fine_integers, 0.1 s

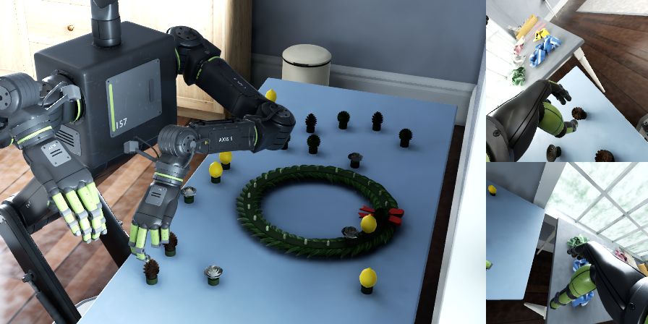R 382 -412 1075, 0 0 -100, 100 0 0, 96, tips 15 -12 123, 21 106 124, 4 106 125, -13 107 122, -28 104 102. L 330 -199 867, 0 0 -100, -25 97 0, 42, tips 15 -19 124, 24 -75 125, 6 -75 125, -10 -41 66, -21 -39 59. Base. Camera 1235 -1046 1775, -54 68 -50, 78 63 2
38186,-41198,107495,-22193,-22200,33,9600,1496,-1205,12306,2111,10566,12424,395,10634,12532,-1254,10669,12162,-2815,10436,10223,32998,-19869,86660,-3988,31141,57,4171,1526,-1855,12402,2380,-7510,12514,599,-7541,12479,-1010,-4056,6598,-2147,-3867,5937,0,0,0

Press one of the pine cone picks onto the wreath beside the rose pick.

38195,-41182,107510,-22202,-22210,21,9600,1492,-1201,12307,2112,10562,12425,393,10631,12533,-1256,10666,12164,-2816,10434,10224,33133,-20090,84636,-3989,31148,46,4045,1523,-2210,12402,2382,-7362,12515,599,-7441,12479,-1017,-4048,6521,-2116,-3871,5942,-9,2,-2
